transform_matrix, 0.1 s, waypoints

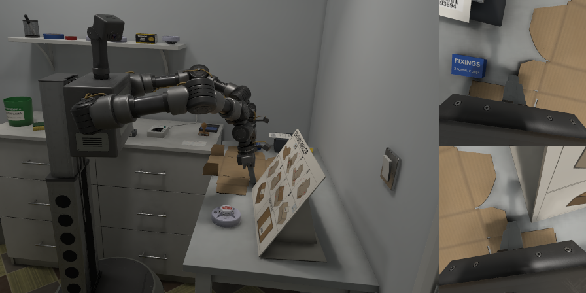R 663 -158 28, 25 -8 -96, -19 -98 3, 0. L 730 199 29, 27 -2 -96, -18 -98 -3, 0. Base. Camera 415 -1416 628, 8 94 -34, 100 -7 4
right matrix: 0.948 -0.191 0.255 0.663 -0.175 -0.981 -0.082 -0.158 0.265 0.033 -0.964 0.028; gripper: 0.000
left matrix: 0.946 -0.180 0.270 0.730 -0.181 -0.983 -0.020 0.199 0.269 -0.030 -0.963 0.029; gripper: 0.000
base: 0.000 0.000 0.000

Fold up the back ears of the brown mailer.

right matrix: 0.946 -0.190 0.264 0.661 -0.183 -0.982 -0.052 -0.168 0.269 0.001 -0.963 0.015
left matrix: 0.946 -0.180 0.269 0.731 -0.175 -0.984 -0.044 0.208 0.272 -0.005 -0.962 0.016; gripper: 0.001
base: 0.000 0.000 0.001
